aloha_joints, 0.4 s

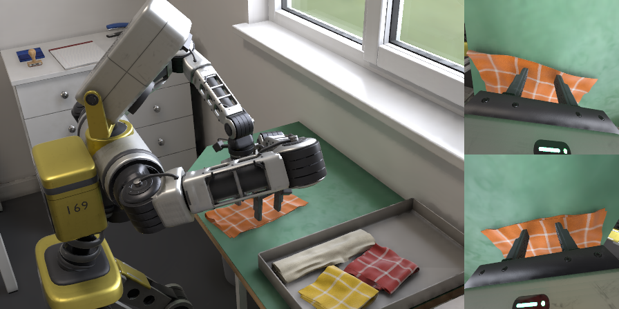R joints 105 25 -116 107 -79 62 156, 397 -55 24, -2 10 -99, -98 -18 0, 54. L joints 109 20 -119 110 100 -57 3, 380 31 25, 2 -10 -99, 98 18 0, 54. Torso joints 301. Base. Camera -151 -1078 875, 35 79 -50, 90 -43 -5
[1.904, 0.346, -2.084, 1.916, 1.749, -0.998, 0.055, 0.49, 1.839, 0.433, -2.030, 1.859, -1.378, 1.085, 2.714, 0.49, 0.301, 0.000, 0.000, 0.000]

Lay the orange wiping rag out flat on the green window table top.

[1.875, 0.337, -2.101, 1.906, 1.716, -0.978, 0.069, 0.49, 1.814, 0.426, -2.045, 1.850, -1.402, 1.064, 2.714, 0.49, 0.301, 0.000, 0.000, 0.000]
